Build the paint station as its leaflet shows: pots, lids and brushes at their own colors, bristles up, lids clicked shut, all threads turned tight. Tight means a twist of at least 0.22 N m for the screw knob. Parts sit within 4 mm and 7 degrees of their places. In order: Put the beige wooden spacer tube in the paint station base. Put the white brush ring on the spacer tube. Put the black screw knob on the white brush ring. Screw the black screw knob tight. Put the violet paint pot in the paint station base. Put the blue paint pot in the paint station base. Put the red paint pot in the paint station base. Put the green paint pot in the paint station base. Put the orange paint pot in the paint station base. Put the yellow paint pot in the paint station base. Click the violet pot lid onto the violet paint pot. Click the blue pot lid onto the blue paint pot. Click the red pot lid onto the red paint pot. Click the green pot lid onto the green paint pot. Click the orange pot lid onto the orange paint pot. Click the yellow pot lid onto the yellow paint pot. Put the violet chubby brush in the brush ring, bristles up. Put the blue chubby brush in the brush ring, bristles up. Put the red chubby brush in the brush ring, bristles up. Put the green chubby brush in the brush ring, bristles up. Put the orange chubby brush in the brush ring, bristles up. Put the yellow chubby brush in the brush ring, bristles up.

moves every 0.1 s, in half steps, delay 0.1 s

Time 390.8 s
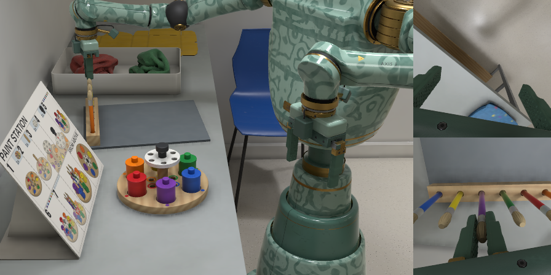C526 R408670693499600500538500408012e479623706 L553647502500600499554500416110e625591501

R501382502
R501382502
R502380499
R505384493500500500500e486422511
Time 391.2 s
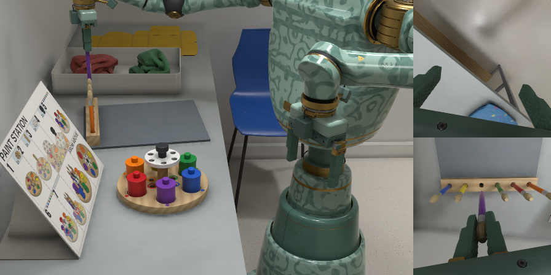C526 R408646692499600500538500408012e476614708 L553647502500600499554500416110e625591501

R521404468e496426524
R540432438e505442529
R554466414e506460523
R560490405
